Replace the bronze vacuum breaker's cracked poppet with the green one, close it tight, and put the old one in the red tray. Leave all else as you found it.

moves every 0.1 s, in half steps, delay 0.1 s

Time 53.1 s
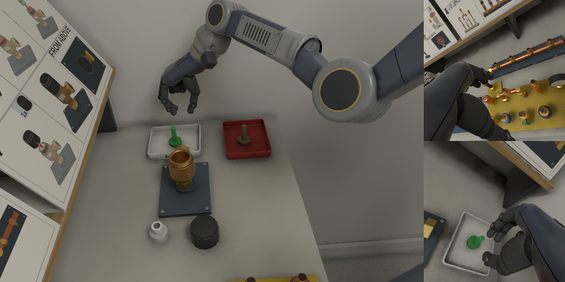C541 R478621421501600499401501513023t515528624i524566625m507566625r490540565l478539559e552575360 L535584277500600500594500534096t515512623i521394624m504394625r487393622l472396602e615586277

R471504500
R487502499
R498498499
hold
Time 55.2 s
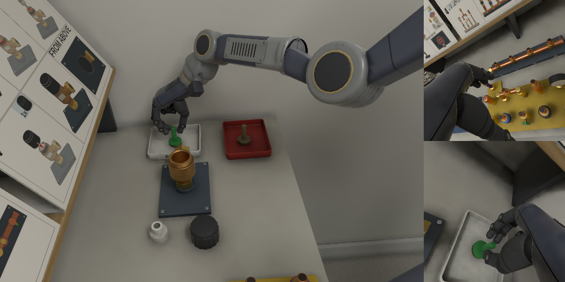C541 R473636422500600500401500513016t515531624i524563625m507562625r490540565l478539560e551572366 L535584277500600500594500534096t515512623i521394624m504394625r487393622l472396602e615586277

Rt500504500m500495500
Rt500504500i500496500m500495500
Rt500504500i500496500m500495500
Rt499499500i500496500m500497500
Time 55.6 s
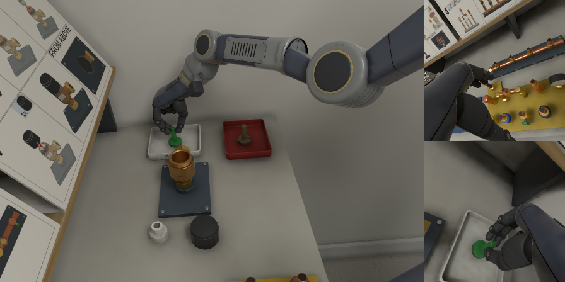C541 R473636422500600500401500513008t516535624i524559625m507557625r490540565l478539560e551572366 L535584277500600500594500534096t515512623i521394624m504394625r487393622l472396602e615586277

Ri500496500m499500500
Ri500496500
Ri500495500
Rt500502499i500498500m500499499
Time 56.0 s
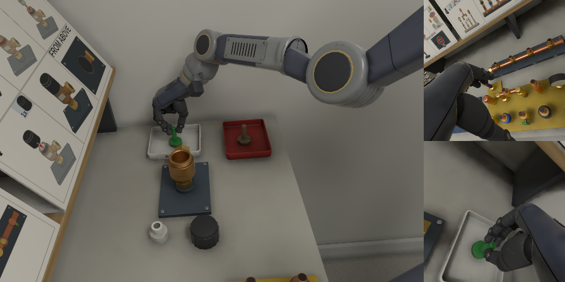C541 R473636422500600500401500513007t515533625i524554625m506557626r490540565l478539560e551572366 L535584277500600500594500534096t515512623i521394624m504394625r487393622l472396602e615586277

Rt501507498i499499499m500497498r500501499l500500499
Rm500497499r500501498l501500497
Rt501505499r500500497
Rr500500497
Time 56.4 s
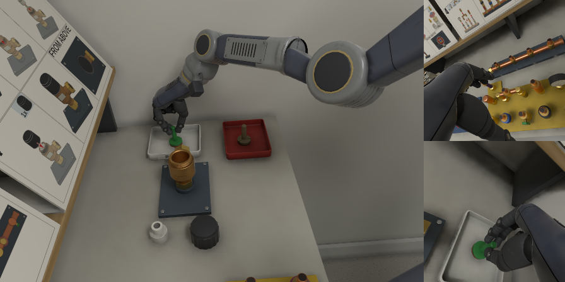C541 R473636422500600500401500513005t515535624i523555625m506556625r490541564l479539558e551572366 L535584277500600500594500534096t515512623i521394624m504394625r487393622l472396602e615586277

Rt500504499i500497499l500501498
Rr500501498
Rr500501498l500501498
R504496499i499498499
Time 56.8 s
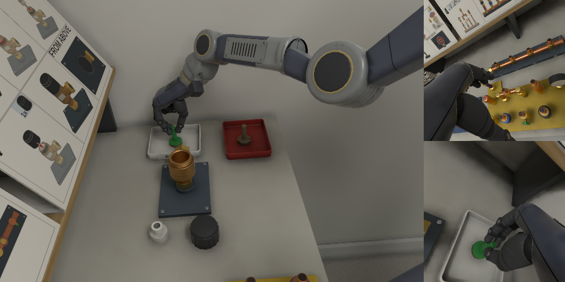C541 R473636422500600500401500513005t515535624i524554625m506555625r490541561l479540556e551572366 L535584277500600500594500534096t515512623i521394624m504394625r487393622l472396602e615586277

R504482499
R501462498
R501442498
R504426493
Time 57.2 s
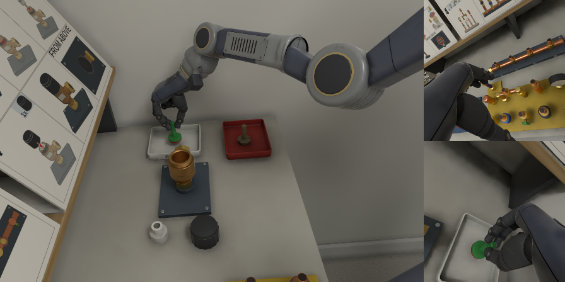C541 R473631422500600500401500513005t515535624i523554625m506555625r490541560l479540555e550572365 L535584277500600500594500534096t515512623i521394624m504394625r487393622l472396602e615586277

R507414479
R510412460t500505499m500497499r500501499l500500499e491504461
R515426436i500497499
R520446416t500506498m500496498r500501498l500501499
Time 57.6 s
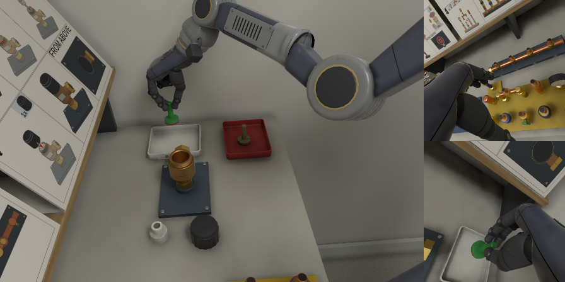C541 R474613416499600500401499513005t515535624i523554625m506555625r490542560l479540554e549573359 L535584277500600500594500534096t515512623i521394624m504394625r487393622l472396602e615586277

R522464409l500501499
R522478409t500507498i499497499l500501499
R520486416
R519490426
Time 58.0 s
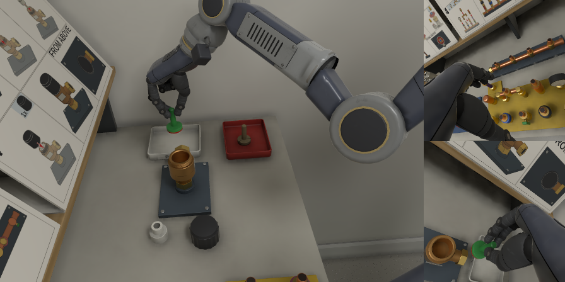C541 R478606396499600500401499513004t515536624i524554625m506555625r490542558l478541553e554580346 L535584277500600500594500534096t515512623i521394624m504394625r487393622l472396602e615586277

R516498439
R511508451
R508518469t500505499m500497499r499500499
R504522484t500504499i500498500r499500500
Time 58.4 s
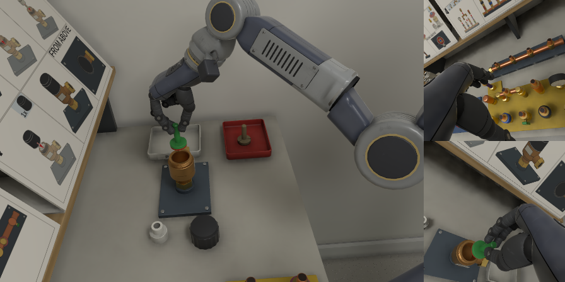C541 R480606384500600500401500513004t515536624i524554625m506555625r490542558l478541553e561584339 L535584277500600500594500534096t515512623i521394624m504394625r487393622l472396602e615586277

R503514495l501499501
Rr500500501
Ri499498499
hold
